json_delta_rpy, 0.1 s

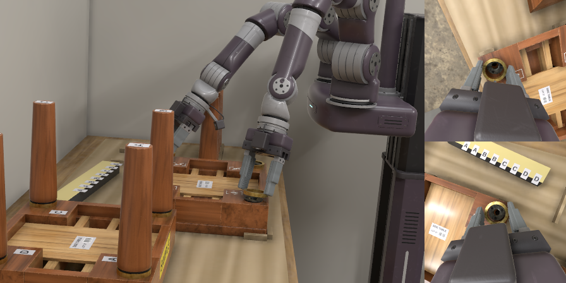R 534 244 960, 52 29 -80, 49 -87 0, 54. L 299 535 955, 19 33 -92, 86 -51 0, 54. Base. Camera 344 2016 1391, 4 -97 -22, -100 -5 6

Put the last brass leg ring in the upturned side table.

{"right": {"position": {"x": 0.9, "y": -0.1, "z": -2.8}, "rotation": {"roll": 0.2, "pitch": 0.0, "yaw": 0.0}, "grip": 0.46}, "left": {"position": {"x": -0.1, "y": 0.5, "z": -1.7}, "grip": 0.47}}
